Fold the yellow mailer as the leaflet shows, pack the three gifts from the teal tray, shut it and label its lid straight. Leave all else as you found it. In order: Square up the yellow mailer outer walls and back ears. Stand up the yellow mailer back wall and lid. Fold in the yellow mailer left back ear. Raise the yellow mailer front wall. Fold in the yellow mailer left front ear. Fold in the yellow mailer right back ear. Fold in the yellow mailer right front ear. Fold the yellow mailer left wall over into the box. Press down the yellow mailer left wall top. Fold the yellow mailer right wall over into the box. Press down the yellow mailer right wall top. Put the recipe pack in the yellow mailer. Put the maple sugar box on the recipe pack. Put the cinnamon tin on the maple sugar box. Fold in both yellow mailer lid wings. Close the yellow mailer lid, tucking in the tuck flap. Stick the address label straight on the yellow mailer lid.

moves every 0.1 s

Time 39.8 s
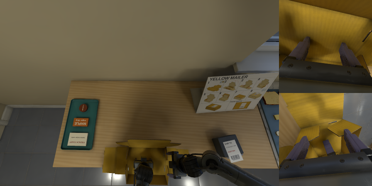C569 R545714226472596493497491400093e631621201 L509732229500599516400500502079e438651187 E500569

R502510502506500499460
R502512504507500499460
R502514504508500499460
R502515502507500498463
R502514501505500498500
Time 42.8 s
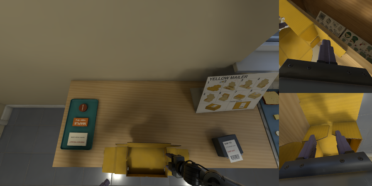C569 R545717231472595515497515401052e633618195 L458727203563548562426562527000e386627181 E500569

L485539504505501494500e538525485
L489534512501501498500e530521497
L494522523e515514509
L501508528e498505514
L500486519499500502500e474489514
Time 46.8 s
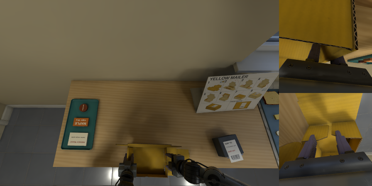C569 R544717230471595512498512401052e633618196 L488726236501579561400500503028e418646182 E500569

L498505502
L497505503
hold
hold
L498505503
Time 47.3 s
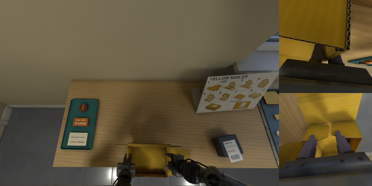C569 R544717231471595512498512401052e633619196 L487725237506578562400504504019e415645183 E500569

hold
hold
hold
L497504502499499506500
L495502502499499507500
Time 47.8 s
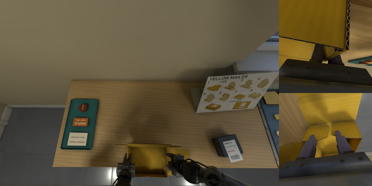C569 R544717231471595512498512401052e633619196 L487725237505578562400504504018e415645183 E500569

L493502502499498509500
L492502502499498509500
L492503502499499508500
Le511501494
L497503501500499502500
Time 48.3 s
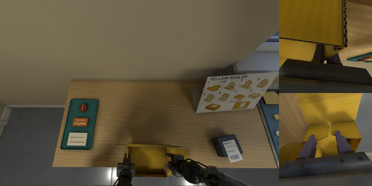C569 R545717231471595512498512401052e633619196 L485725237500579562400497503013e417646181 E500569

L500503501499499498500e501498494
L500503501499499498500
hold
hold
L500507502500499500509
L500512502
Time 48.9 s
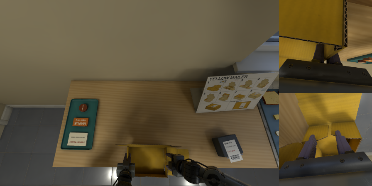C569 R545717231471595512498512401052e633619196 L486725237502579562400500503012e417645179 E500569

L500515502
L500517502500499500509
L500512502
L499512503
L500512503
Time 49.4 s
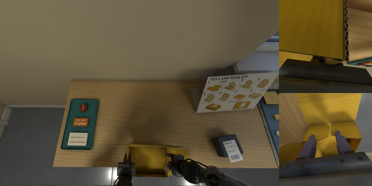C569 R545717231471595512498512401051e633619196 L486729236501581559400500502014e418645180 E500569

L499513504
L499514504
L499514504
hold
L499513505
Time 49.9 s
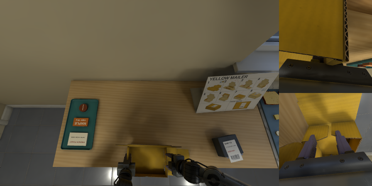C569 R544717230471595512498512401051e633619196 L486729236502582557400500502014e418645180 E500569

hold
hold
R503501502 L499508505506500501490
R503491500499501499460 L499505505
R504488493498506504460 L499504505
R509490487497511509460 L500504505
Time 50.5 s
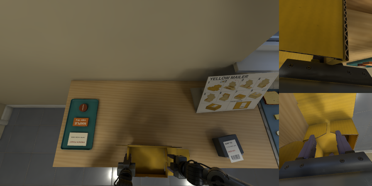C569 R546713228469594511491509401045e635615196 L486729236501581558400500503013e418645180 E500569

R512494484497513511460
R511495484498514512462
R511496484498514512500
R512498484498513512500
R512499484498513512500
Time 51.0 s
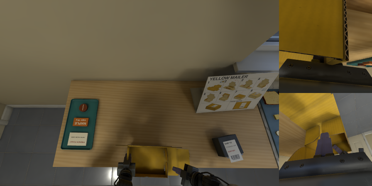C569 R552711219452586518465499406000e642602194 L486729236501581558400500503013e418645180 E500569

R512501483498514512500
R512502483498514512500
R512503484498513512500
R512505485498513512500
R511507485497514512500
